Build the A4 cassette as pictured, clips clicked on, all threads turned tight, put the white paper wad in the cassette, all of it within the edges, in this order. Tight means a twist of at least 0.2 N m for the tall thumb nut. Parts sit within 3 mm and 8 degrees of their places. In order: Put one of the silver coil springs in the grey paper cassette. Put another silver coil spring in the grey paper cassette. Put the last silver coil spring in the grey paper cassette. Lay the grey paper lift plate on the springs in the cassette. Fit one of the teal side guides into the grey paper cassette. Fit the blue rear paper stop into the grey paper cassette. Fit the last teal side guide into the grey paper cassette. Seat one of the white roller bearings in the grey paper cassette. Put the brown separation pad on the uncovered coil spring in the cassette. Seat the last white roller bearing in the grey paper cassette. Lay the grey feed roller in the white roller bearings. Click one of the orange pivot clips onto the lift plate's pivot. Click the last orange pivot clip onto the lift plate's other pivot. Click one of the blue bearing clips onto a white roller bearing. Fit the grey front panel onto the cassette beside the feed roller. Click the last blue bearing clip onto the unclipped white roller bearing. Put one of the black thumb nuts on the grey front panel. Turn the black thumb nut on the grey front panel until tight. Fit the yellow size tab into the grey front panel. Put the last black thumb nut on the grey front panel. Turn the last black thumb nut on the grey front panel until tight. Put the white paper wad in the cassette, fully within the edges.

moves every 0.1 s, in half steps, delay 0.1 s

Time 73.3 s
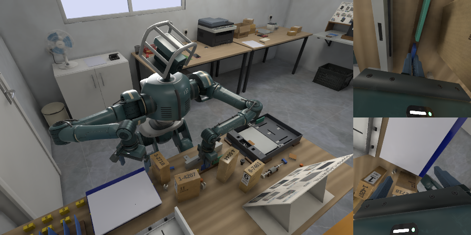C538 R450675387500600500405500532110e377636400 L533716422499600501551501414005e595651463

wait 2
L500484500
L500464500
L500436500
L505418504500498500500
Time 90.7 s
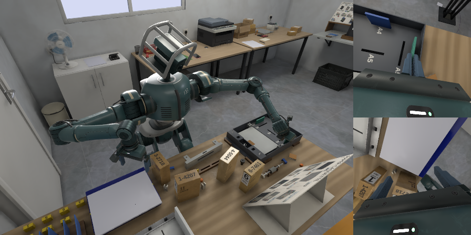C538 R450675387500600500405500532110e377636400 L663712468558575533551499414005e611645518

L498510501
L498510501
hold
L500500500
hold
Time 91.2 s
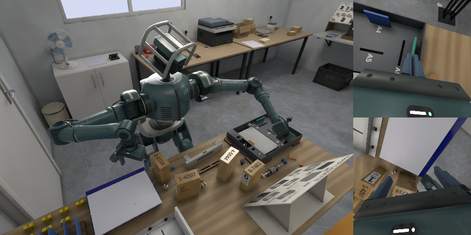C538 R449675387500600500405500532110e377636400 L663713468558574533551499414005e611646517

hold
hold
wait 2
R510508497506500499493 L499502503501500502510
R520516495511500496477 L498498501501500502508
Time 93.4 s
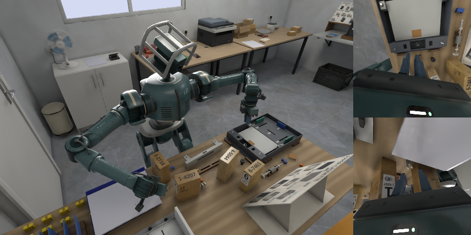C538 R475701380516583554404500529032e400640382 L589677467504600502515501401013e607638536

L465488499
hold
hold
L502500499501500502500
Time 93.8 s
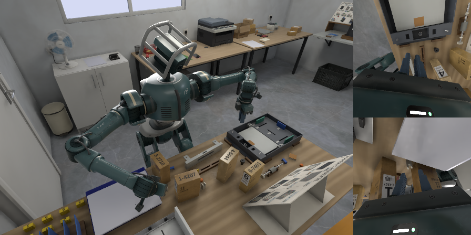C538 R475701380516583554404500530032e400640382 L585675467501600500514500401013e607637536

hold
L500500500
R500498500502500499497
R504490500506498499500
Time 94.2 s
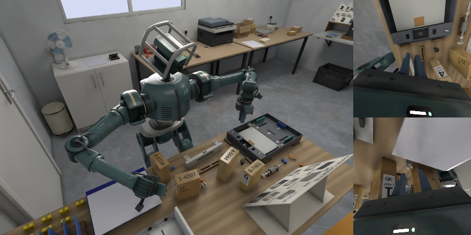C538 R475701380516583554404500530032e400640382 L585675467500600500513500401013e607637536

R507486501511498496497
R507508501513500495500
R505534502511500496500
R503534501
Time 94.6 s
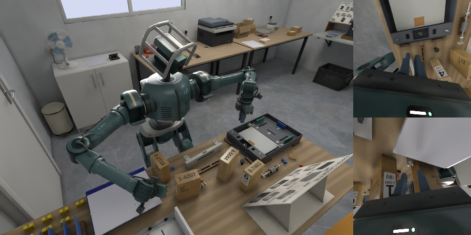C538 R477702380518578560404500529028e401641381 L585675467500600500513500401013e607637536

R503518501
R502506499502500499500 L500500500
R500502500
hold
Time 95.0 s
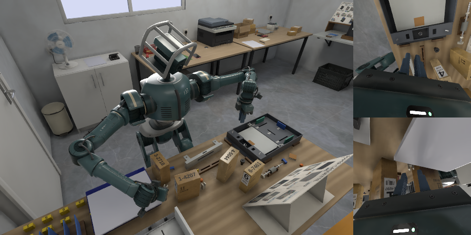C538 R477705380519576562404500529028e403644381 L585675467500600500513500401013e607637536

hold
hold
R508510509
R516522521
R516530528
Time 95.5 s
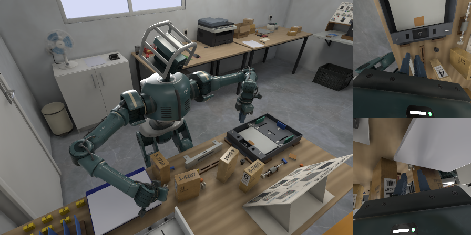C538 R478707381519576562404500529028e403644381 L585675467500600500513500401013e607637536

R512530525
R507532526
R507532526
R507530526
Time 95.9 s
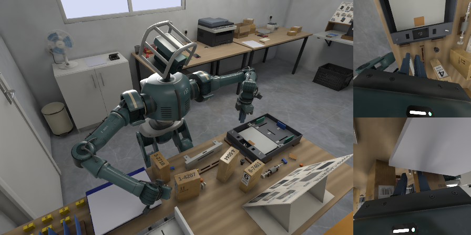C538 R480713387519576562404500528028e404646380 L585675467500600500513500401013e607637536

R507526521e503500498
R504516511e503496498
R502506503
hold
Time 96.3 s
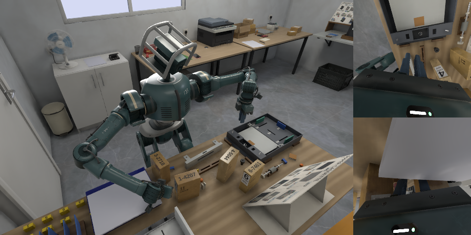C538 R482717390519576562404500529028e405647380 L585675466500600500514500401013e607637536

R500500500499500498472
hold
hold
hold
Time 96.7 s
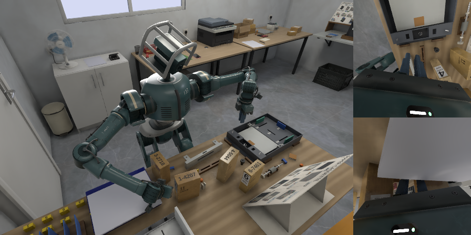C538 R481717390519576562404501529020e405647380 L585675467500600500513500401013e607637536

hold
hold
R500476500
R500446500
R502408499
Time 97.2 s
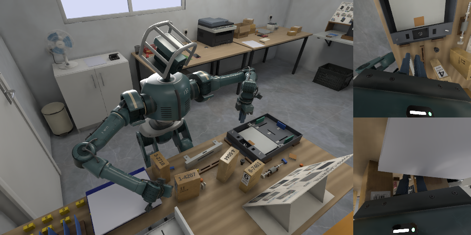C538 R482714390519576562404501529019e405647380 L585675466500600500513500401013e607637536

R505382504500498500500
R522382520498490501500
R544404542498482501500e537462484
R569444562497472502500e579472469
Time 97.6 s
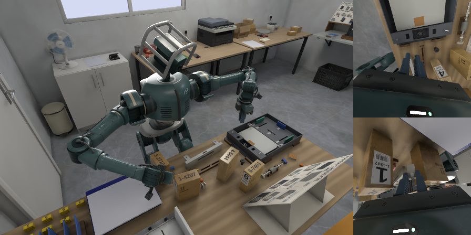C538 R484692393517577561403501524019e403640381 L585675467500600500513500401013e607637536

R584478577497464502500e607478466
R591496584497462502500
R592496583497462499500
R592496583499462498500
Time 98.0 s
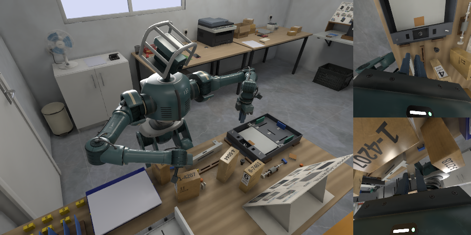C538 R502687409500579561400500499019e423635374 L585675466500600500513501401013e607637536

R592496583500462500500e648498507
R592496582501462502500e645494522
R592496582503462501500e647500537
R591496580504464500500e640510550
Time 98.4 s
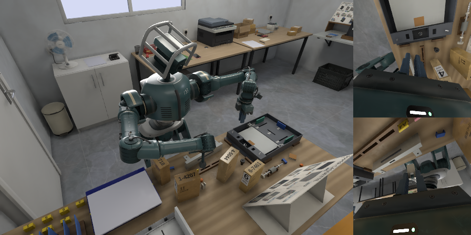C538 R521686426482579559404499471019e454634376 L585676467500600500513500401013e607637536

R587494577504466500500e631510562
R566498561503474501500e598510557
R547498543503482501500e567508545
R523498521502490499500e532506524
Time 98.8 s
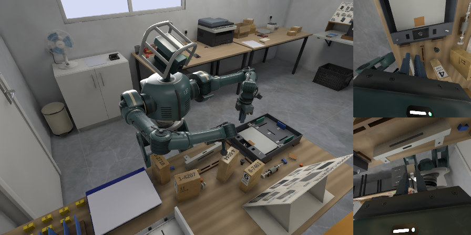C538 R537685441468577555413499451019e480636387 L585675467500600500513500401013e607637536

Re508504507
hold
hold
hold
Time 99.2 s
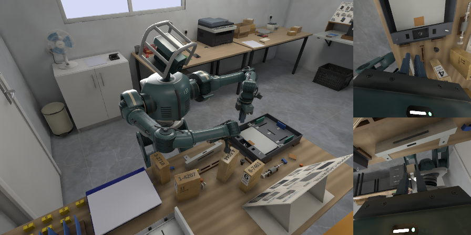C538 R538685443467577555414500448019e485637391 L585675466500600500513500401013e607637536

hold
B500501500
B500504500
B500509500
B500515500
B500520500
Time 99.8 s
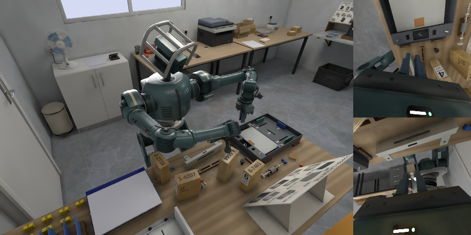C538 R539685444467577555414500448019e486637391 L586675467500600500513500401013e608637537

B500524500
B499527500
B499531500
B500534500
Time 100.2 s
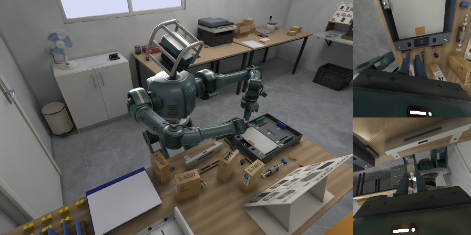C538 R548685448467577555414500448019e494637396 L594675472500600500513500401013e617637542

B500536500
B500538500
B499538500
B500538500
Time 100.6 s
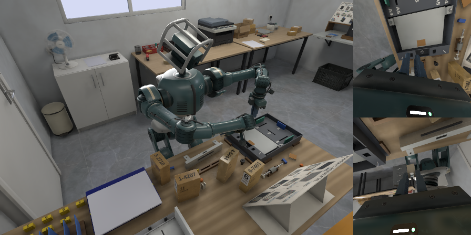C538 R560685456467577555414500448019e507637404 L607675480500600500513500401013e629637550

B500538499
B500537499
B499535500
B499533500
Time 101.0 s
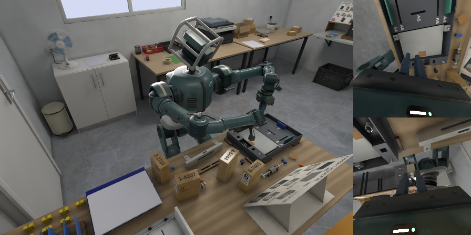C538 R574685464467577555414500448019e520637412 L621675488500600500513500401013e643637558

B500530500
B500526500
B500521500
B500517500
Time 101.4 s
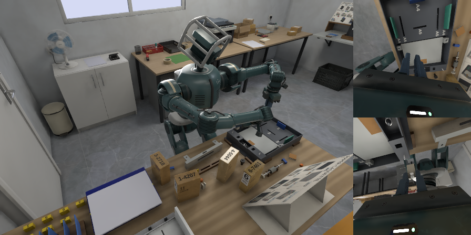C538 R585685471467577555414500448019e531637419 L632675495500600500513500401013e654637564

B500512500
B500508500
hold
hold
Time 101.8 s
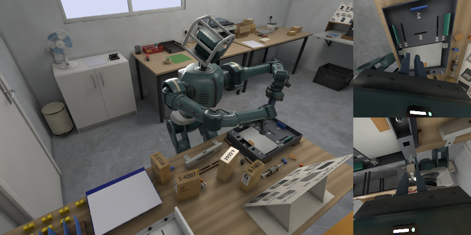C538 R590685474467577555414500448019e536637422 L636675498500600500513500401013e659637567

hold
hold
hold
R500516500
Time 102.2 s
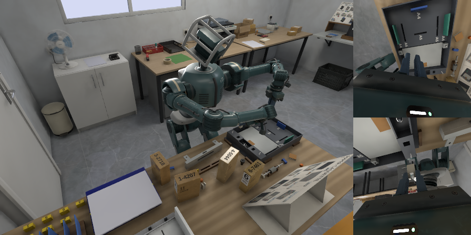C538 R590685474467577555414500448019e536637422 L636675498500600500513500401013e659637567

R497536499
R497562499
R497576499
R497568499
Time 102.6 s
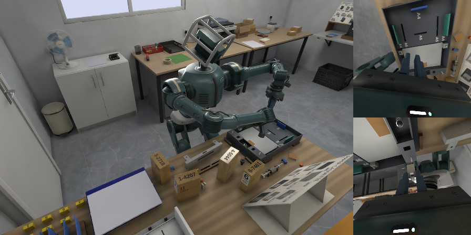C538 R589692474467577555414500448019e536641422 L636675498500600500513500401013e659637567

R500546500
R502524499
R500512500
hold
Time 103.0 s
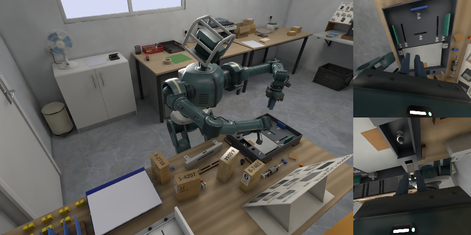C538 R589703474467577555414500448019e536647422 L636675498500600500513500401013e659637567

R500500500
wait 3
R501502502
R505504502
R506508503
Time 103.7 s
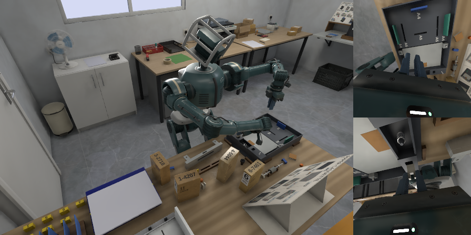C538 R589703474467577555414500448019e537647423 L636675498500600500513500401013e659637567

R505510502
R503512501
R500512500
R500510500
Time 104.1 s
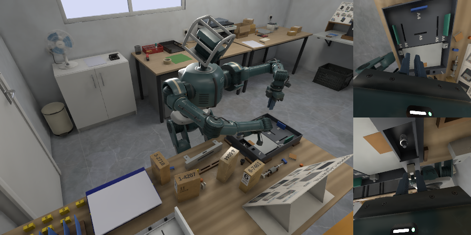C538 R590705474467577555414500448019e538648423 L636675498500600500513500401013e659637567

R500500500
hold
hold
hold
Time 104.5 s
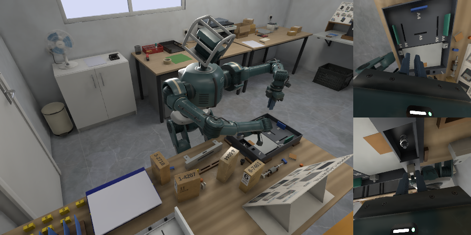C538 R591705474467577555414500448019e538649423 L636675498500600500513500401013e659637567

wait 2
R497500499
hold
R497502499
R497506499501500502500
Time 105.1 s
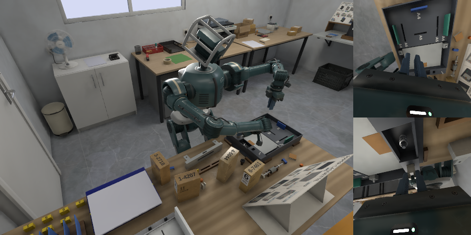C538 R590705474467577555414500448019e537649423 L636675498500600500513500401013e659637567

R497510499
R500510500
R500512500
R500512500
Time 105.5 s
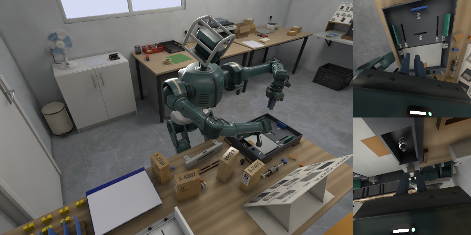C538 R590707474467576555414500449019e537650423 L636675498500600500513500401013e659637567

R499512498
R499510498
R498508501
R500500500500500500500
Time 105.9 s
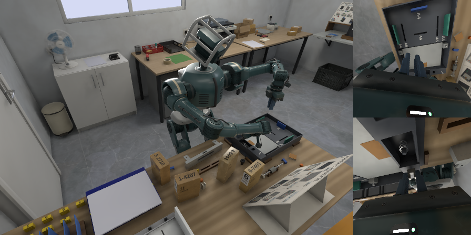C538 R590708474467576556414500448019e537651424 L636675498500600500513500401013e659637567

hold
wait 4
R498500501498500501510 L507510484500492500503
R500498500500500500507 L517522465500484500509
R503482494 L529538438500472500500
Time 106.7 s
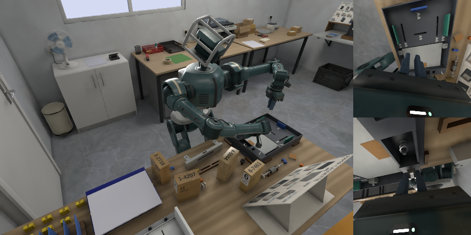C538 R590708474467576555414500449019e537651424 L637676497500600500515500401016e659637567

R502462487500502500500 L538550417500462500507
R480444477493506499500 L542558408500456500500
R451440466485510502500 L545558404499454498506
R422450450479516503500 L544558402499454498500e508506415
